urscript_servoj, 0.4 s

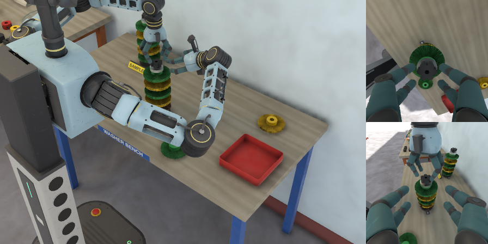R joints 45 59 -34 108 121 -70 38, 464 -131 325, 6 88 -47, 100 -7 0, 68, tips 19 -42 131, 19 42 131, -19 42 131, -19 -42 131. L joints 105 15 -94 84 105 -91 -137, 469 3 285, 0 0 -100, 90 -44 0, 45, tips 19 31 131, 19 -30 131, -19 -30 131, -19 30 131. Torso joints 674. Base. Camera -528 -1114 1244, 54 53 -66, 69 -72 0
servoj([0.7856, 1.0373, -0.5855, 1.8793, 2.1165, -1.2147, 0.6636]) # right
rq_move(100) # right
set_thumb([0.019, -0.042, 0.131]) # right
set_index([0.019, 0.042, 0.131]) # right
set_middle([-0.019, 0.042, 0.131]) # right
set_ring([-0.019, -0.042, 0.131]) # right
servoj([1.8386, 0.2572, -1.6413, 1.4732, 1.8267, -1.5951, -2.3899]) # left
rq_move(153) # left
set_thumb([0.019, 0.031, 0.131]) # left
set_index([0.019, -0.030, 0.131]) # left
set_middle([-0.019, -0.030, 0.131]) # left
set_ring([-0.019, 0.030, 0.131]) # left
set_torso([0.674])
set_base([0.000, 0.000, 0.0000])

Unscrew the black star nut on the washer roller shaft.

set_thumb([0.019, -0.043, 0.131]) # right
set_index([0.019, 0.042, 0.132]) # right
set_middle([-0.019, 0.042, 0.132]) # right
set_ring([-0.019, -0.042, 0.132]) # right
servoj([1.8298, 0.2604, -1.6451, 1.4826, 1.8174, -1.5822, -2.3906]) # left
rq_move(156) # left
set_thumb([0.019, 0.030, 0.131]) # left
set_base([0.000, 0.000, -0.0002])
